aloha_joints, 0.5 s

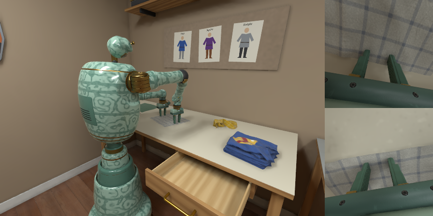R joints 104 13 -142 77 128 -52 171, 529 -158 816, 0 -1 -100, -95 30 0, 38. L joints 61 -12 -20 35 45 -109 -51, 594 60 814, -1 -1 -100, -95 30 0, 38. Torso joints 331. Base. Camera -503 -886 1320, 72 63 -29, 65 -76 -1
[1.067, -0.216, -0.356, 0.614, 0.787, -1.901, -0.886, 0.34, 1.815, 0.235, -2.481, 1.339, 2.231, -0.902, 2.984, 0.34, 0.331, 0.000, 0.000, 0.000]

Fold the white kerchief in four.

[1.073, -0.215, -0.362, 0.587, 0.780, -1.872, -0.894, 0.27, 1.799, 0.231, -2.479, 1.322, 2.231, -0.901, 2.977, 0.28, 0.330, 0.000, 0.000, 0.000]
